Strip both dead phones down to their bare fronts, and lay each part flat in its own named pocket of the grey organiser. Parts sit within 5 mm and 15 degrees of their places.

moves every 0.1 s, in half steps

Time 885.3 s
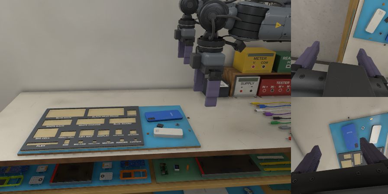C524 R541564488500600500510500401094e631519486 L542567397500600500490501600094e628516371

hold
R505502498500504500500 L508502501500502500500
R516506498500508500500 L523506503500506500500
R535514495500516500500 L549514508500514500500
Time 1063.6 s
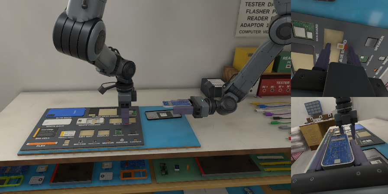C524 R527601452401499490490500599049e617525451 L481619455500600500507500400041e464523380

L501498503500528500500
L501500503500532500500
L501500503500534500500
L499500502500536500500
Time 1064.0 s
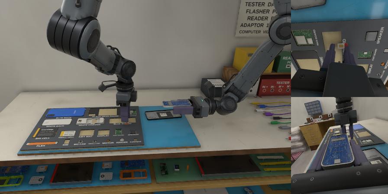C524 R527601452401499490490500599049e617525451 L481619456500600500483500401023e460522382

L499500502500536500500
L499500502500536500500
L499500502500536500500
L499500502500536500500e486496512
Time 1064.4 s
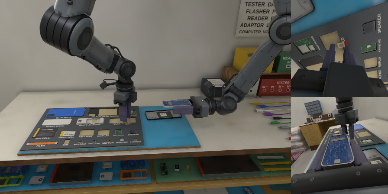C524 R527601452401499490490500599049e617525451 L480619456500600500457500410023e455520386

L501500503500536500500
L503500503500536500500
L501500503500536500500
L499500502500536500500
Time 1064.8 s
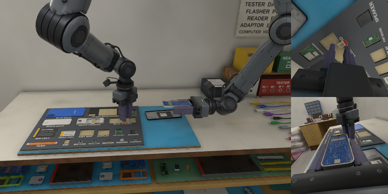C524 R527601452401499490490500599049e617525451 L481619457500600500434500425023e452519389

L499500502500536500500
L499500502500536500500
L501498503500536500500
L499500502500536500500
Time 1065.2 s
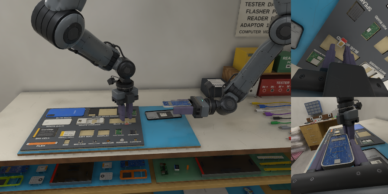C524 R527601452401499490490500599049e617525451 L480619457500600500416500446023e448518392

L499500502500536500500
L499500502500536500500
L501500503500536500500
L501500503500534500500
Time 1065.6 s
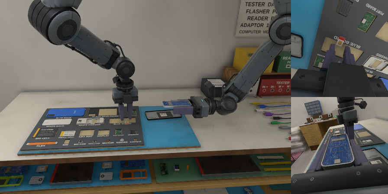C524 R527601452401499490490500599049e617525451 L480619458499600500404500471023e445516396

L501500503500532500500
L499500502500524500500
L500500500500514500500
L500500500500506500500
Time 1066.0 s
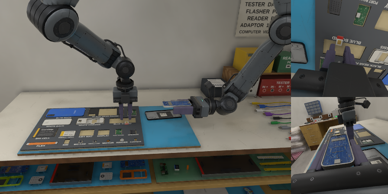C524 R527601452401499490490500599049e617525451 L480619458499600500401499489023e443515399

hold
hold
L504506502
L506512502
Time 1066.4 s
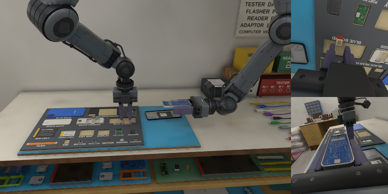C524 R527601452401499490490500599049e617525451 L480620458499600500400499490023e444515399

L504512502
L502512501
L500508500
L500506500
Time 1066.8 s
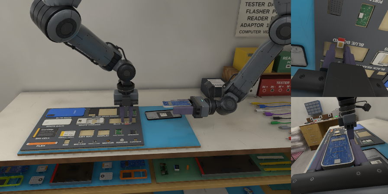C524 R527601452401499490490500599049e617525451 L481622458500600500400500490023e445515400

hold
hold
L500500500500500500492
hold
hold
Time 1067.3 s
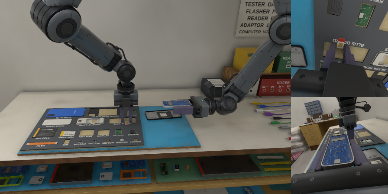C524 R527601452401499490490500599049e617525451 L481622458500600500400500490020e445515400

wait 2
L500500500500500500497
hold
L500500500500500500493
hold
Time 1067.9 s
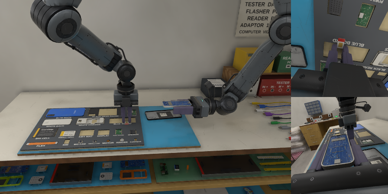C524 R527601452401499490490500599049e617525451 L481622458500600500400500490014e445515400

hold
L500494500
L500486500
L497486497500496500500e499500487
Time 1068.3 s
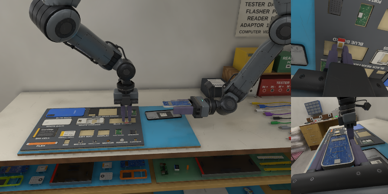C524 R527601452401499490490500599049e617525451 L481621458499600500401500490014e444515400

L494488493500490500500
L488494486500480500500
L481496483500470500500
L480500476498466499500
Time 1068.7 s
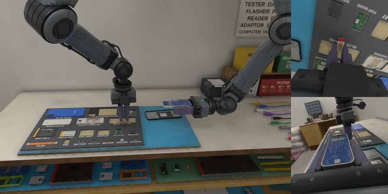C524 R527601452401499490490500599049e617525451 L478619455500600500404500472014e444515395

L480500476500464500500
L480500476500462500500
L476500475500462500500
L478498475500462500500
